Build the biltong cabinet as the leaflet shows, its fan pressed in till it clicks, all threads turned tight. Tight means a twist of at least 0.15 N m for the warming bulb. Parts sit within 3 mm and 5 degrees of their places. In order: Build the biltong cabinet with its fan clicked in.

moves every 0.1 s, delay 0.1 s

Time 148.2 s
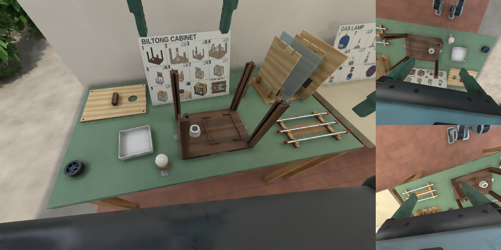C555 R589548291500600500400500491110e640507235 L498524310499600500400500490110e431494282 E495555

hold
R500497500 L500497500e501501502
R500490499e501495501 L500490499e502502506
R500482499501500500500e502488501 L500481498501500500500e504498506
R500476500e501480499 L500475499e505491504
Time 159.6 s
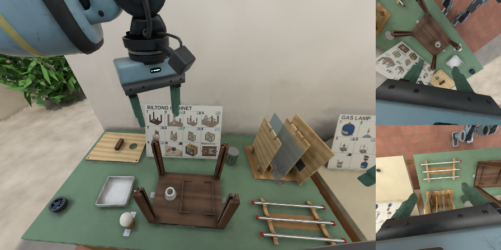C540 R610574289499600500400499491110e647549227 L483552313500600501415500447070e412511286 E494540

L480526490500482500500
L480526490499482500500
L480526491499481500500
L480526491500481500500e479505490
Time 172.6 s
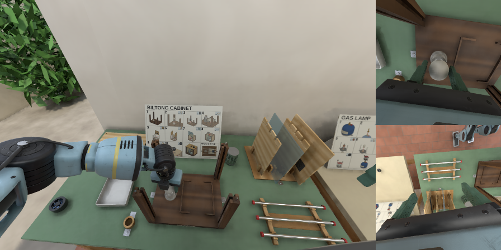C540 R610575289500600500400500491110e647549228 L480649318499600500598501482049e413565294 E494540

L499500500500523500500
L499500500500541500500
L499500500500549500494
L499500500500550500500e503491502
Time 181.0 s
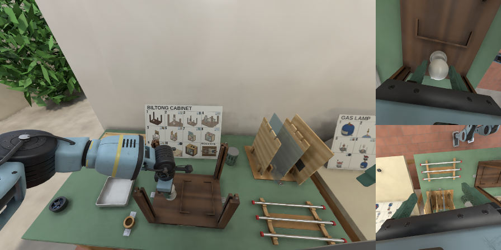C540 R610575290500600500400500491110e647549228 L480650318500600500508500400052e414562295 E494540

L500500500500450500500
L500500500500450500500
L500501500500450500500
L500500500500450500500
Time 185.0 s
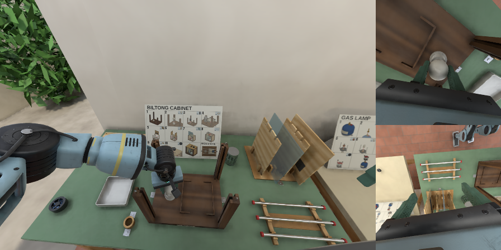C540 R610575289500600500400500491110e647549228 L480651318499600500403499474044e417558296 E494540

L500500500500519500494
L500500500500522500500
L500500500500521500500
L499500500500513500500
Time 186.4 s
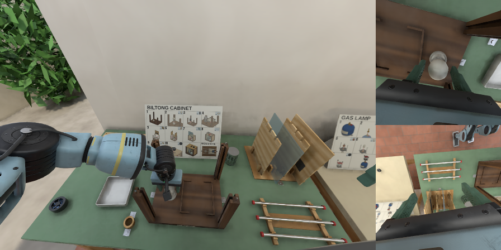C540 R610575289500600500400500491110e647549228 L480651318499600501400499508062e417557296 E494540

R489505517500501500500 L500481500
R481508528 L500473500
R475510537500502500500 L500468500
R472512542 L499460500499499500500e493473498
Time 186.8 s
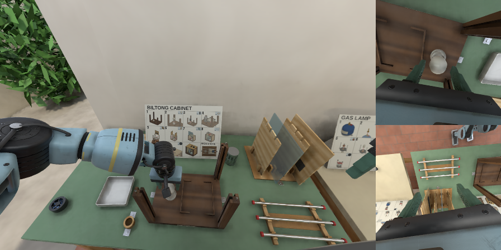C540 R604577298500600500400500492085e646546241 L480642318499600501400499508062e414551296 E494540

R472512543501502500500 L494456502499499500468
R472512543501502500500 L477467505500499500500
R471514542500502500500 L460484508500499500500
R471517542500502500500 L451495512
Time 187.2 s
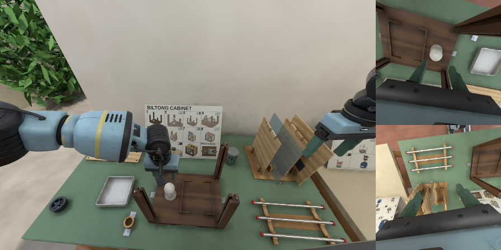C540 R593582315500600500400500494085e641544257 L476627319499600501400499507047e409542294 E494540

R473521541501502500500e479500540 L449499513499499500500
R475526538501502500500e479500536 L448500512499498500500e467497481
R477528536501502500500 L448500511
R478532533501502500500 L449501508501499500500
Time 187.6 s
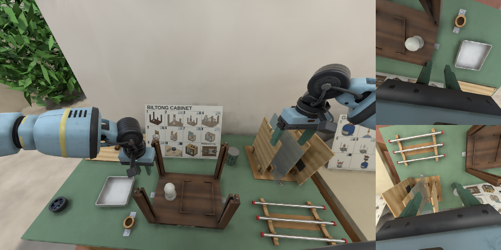C540 R581591332500600499400500497085e633544274 L454626324500600500400500505030e394541286 E494540

R479537532501502499500 L449506503
R481539530501502499500 L453515499500499500500
R482540529501502500500 L456525497
R482541529501502500500 L457530496500498501500e484512485
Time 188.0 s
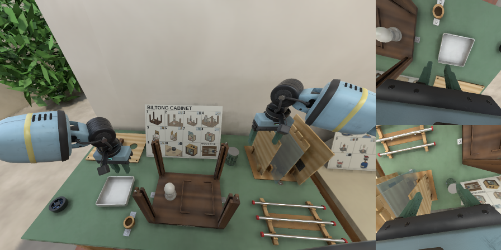C540 R572606346500600500400500500085e622549287 L432629326500600500400500504030e381543277 E494540

R482540529501502500500 L457530497e486510485
R482539528501502500500 L457530496500499500500
R483538527501502500500 L458530496500499500500
R486537523500502500500 L465529496
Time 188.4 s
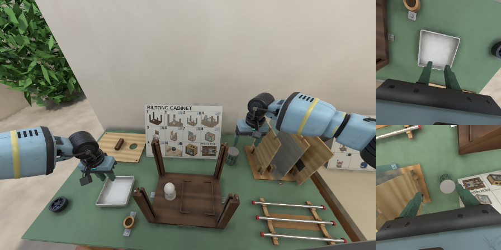C540 R563624358500600500400500503085e609557297 L413642325500600500400500502030e374549270 E494540

R490533518 L473526498500499500500
R495525510501501500500 L485521499
R499517504 L494516499
R500508501 L499508500
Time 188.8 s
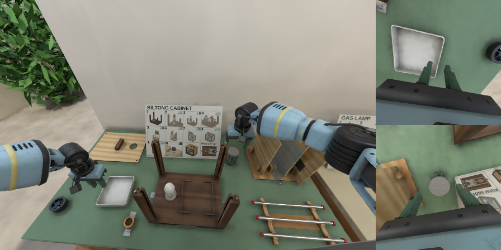C540 R558638366500600500400500505085e599564302 L402653323500600499400500501030e372555267 E494540

hold
hold
hold
R500506500
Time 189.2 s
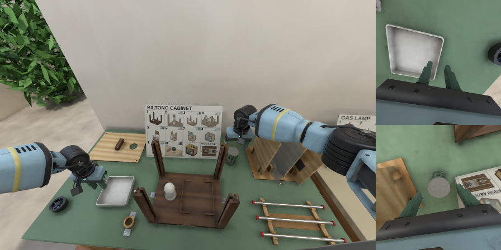C540 R558640366500600500400500506085e598565302 L401656323500600500400500501030e372556267 E494540

R499512499
R499517499501500500500
R500518500
R500516500
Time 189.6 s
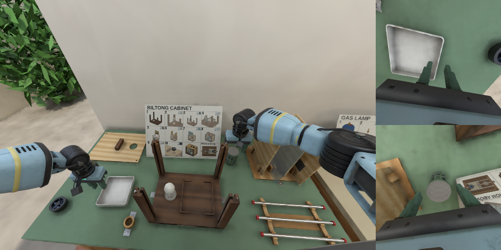C540 R558645366500600501400500506085e597567302 L401656323500600500400500501030e372556267 E494540

R500511500
R500506500
hold
hold
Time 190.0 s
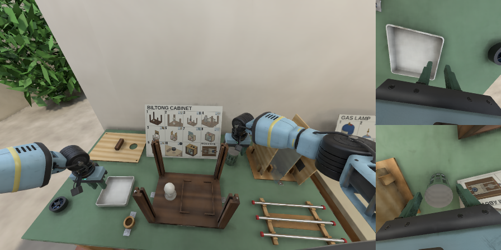C540 R558649366500600501400500506085e596570302 L401655323500600500400500501030e372556267 E494540

R500500500500500500460
R500500500500500500460
R500501500500500500460
R500501500500500500460
R500501500500500500490
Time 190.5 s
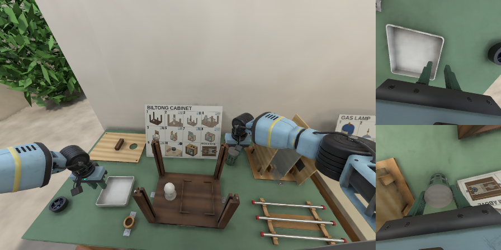C540 R558649366500600501400500506059e596570302 L401655323500600500400500501030e372556267 E494540

R500500500500500500490
R500500500500500500490
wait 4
R500491500500501500500
R500480498500503500500
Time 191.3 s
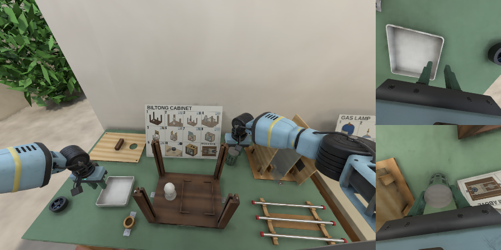C540 R558649366500600501400500506059e595570302 L401656323500600500400500501030e372556267 E494540

R500467490500505501500
R499460480499507501500
R498458473499508500500e527476490
R498460468499508500500
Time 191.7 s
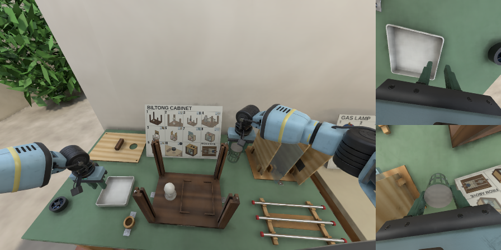C540 R558634360499600501401499514059e603564300 L401655323500600500400500501030e372556267 E494540

R498463464500508500500
R498465462500508500500
R498472457499509500500
R497481453499509500500
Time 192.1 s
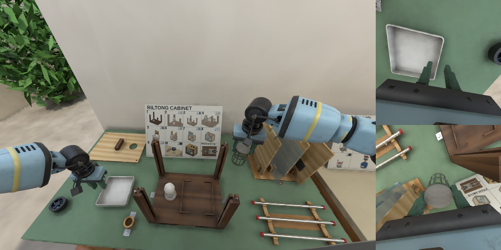C540 R557619344500600502404499526059e614555294 L401655323500600500400500501030e372556267 E494540

R493490451499509500500
R487497452499509500500
R473501463499509500500e495500504
R459502478499510500500e479501519
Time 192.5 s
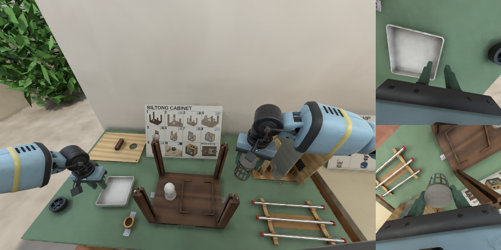C540 R553615323500600501408500539059e622554287 L401655323500600500400500501030e372556267 E494540

R449501490500509500500e466503528
R447503496500508500500e460505530
R447501499500508501500 L500499501
R447502499500508501500
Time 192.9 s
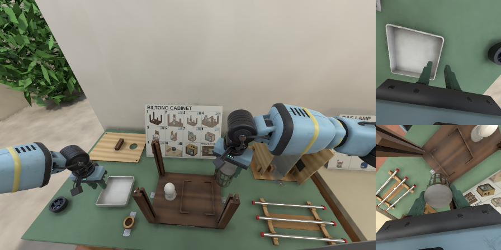C540 R532616319500600501414500551059e609554297 L401655323500600500400500501030e372556267 E494540

R447501500500508501500
R447502500500508500500
R447501499500508500500
R448501499501508501500
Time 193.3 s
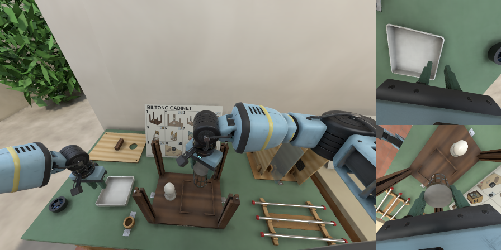C540 R509616319500600500421500561059e588557307 L401655323500600500400500501030e372556267 E494540

R448501499501508501500
R450502500500507501500
R456505500500507500500
R465509499500506500500
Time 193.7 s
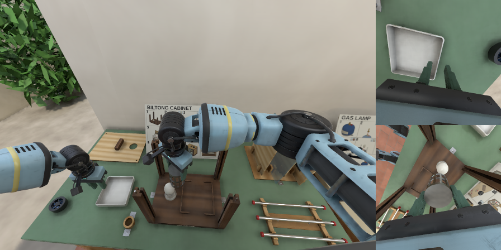C540 R487617318500600500429500570059e566559311 L401655323500600500400500501030e372556267 E494540

R480512500500505501500
R492512501501503501500
R499508501
R500503499500500500500
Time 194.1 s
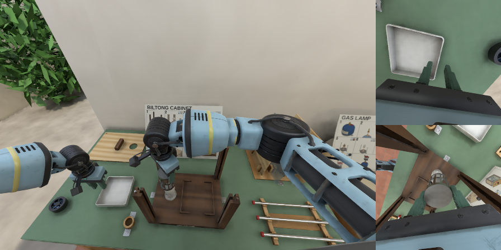C540 R479622318500600501433499575059e556561310 L401655323500600500400500501030e372556267 E494540

hold
hold
R501506499
R503514497
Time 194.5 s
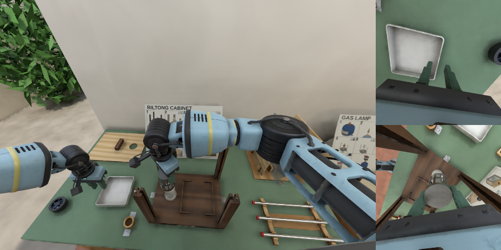C540 R479623318500600501433499575059e556562310 L401655323500600500400500501030e372556267 E494540

R503521497499500499500
R502525499
R500529500
R500528500
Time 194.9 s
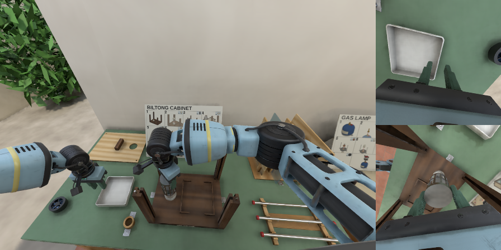C540 R480632317501600500434501575059e556566309 L401655323500600500400500501030e372556267 E494540

R500523500
R500517500
R500512500
R500509500
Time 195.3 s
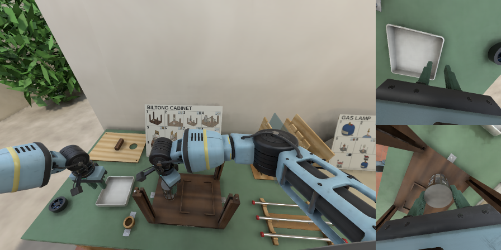C540 R479642317501600500433500575059e555572308 L401655323500600500400500501030e372556267 E494540

R501508500
R501507500
hold
hold
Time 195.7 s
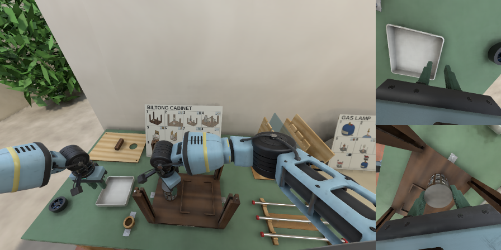C540 R480644317500600500433500575059e555573307 L401655323500600500400500501030e372556267 E494540

hold
R500500500
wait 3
R500500500500500500518
hold
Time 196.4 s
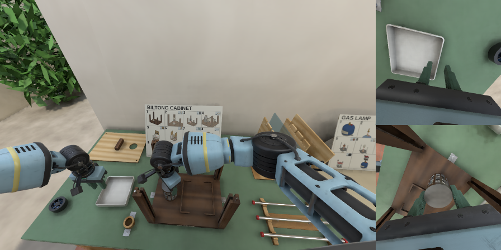C540 R480644317500600500433500575061e555573307 L401655323500600500400500501030e372556267 E494540

R500501500
hold
hold
hold
L500505499500499500500
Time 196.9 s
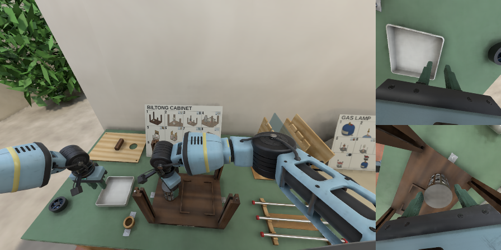C540 R480645317500600500433500575077e555573307 L401655323500600500400500501030e372556267 E494540

L501511499
L501516499500499501500
L500517500
L499515500
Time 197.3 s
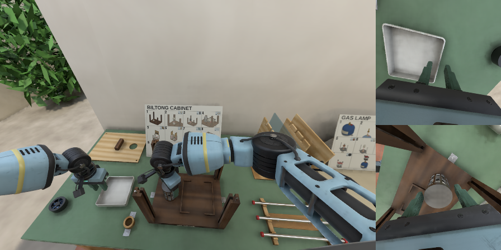C540 R480645317500600500433500575077e555573307 L402659323499600500400499499030e373558268 E494540

L500510501
L500505500
hold
hold
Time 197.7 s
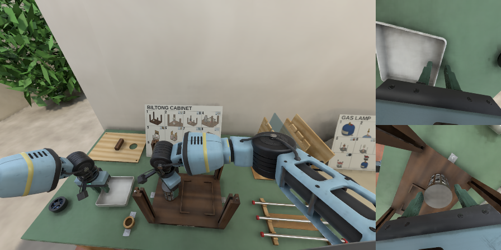C540 R480645317500600500433500575077e555573307 L401664323499600500400499499030e375561269 E494540

L500500500500500500470
hold
hold
L500501500
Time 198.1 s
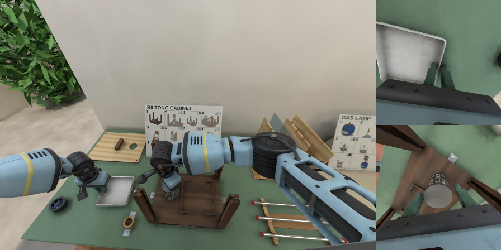C540 R480645317500600500433500575077e555573307 L401664323499600500400499499007e375561269 E494540

hold
hold
R500491500 L500491500
R500480500500501500500 L500479500
